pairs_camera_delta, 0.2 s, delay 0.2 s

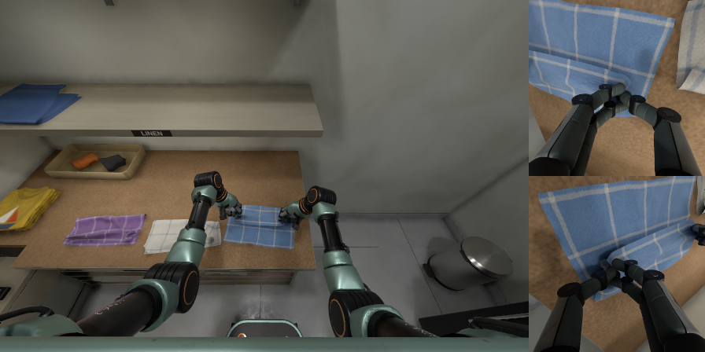R 80 178 823, -44 46 77, -85 -49 -20, 0, tips 0 -10 144, 12 1 147, -12 -6 142. L -116 161 838, 30 60 75, -95 21 21, 0, tips 0 13 142, 12 3 146, -12 11 140. Base. Head 0 50. Camera 1594, 0 -64 -77

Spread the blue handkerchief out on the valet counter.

R: position x=-3 y=+20 z=-4 rotation rx=-0.8 ry=-1.3 rz=+0.4 thumb thumb_x=+0 thumb_y=+21 thumb_z=-11 index index_x=+0 index_y=-20 index_z=-11 middle middle_x=+0 middle_y=-8 middle_z=-5 | L: position x=-3 y=+19 z=-4 rotation rx=-1.0 ry=-0.7 rz=+0.5 thumb thumb_x=+0 thumb_y=-16 thumb_z=-8 index index_x=+0 index_y=+16 index_z=-10 middle middle_x=+0 middle_y=+7 middle_z=-4 | base forward=+0 left=+0 turn_left=+0.0
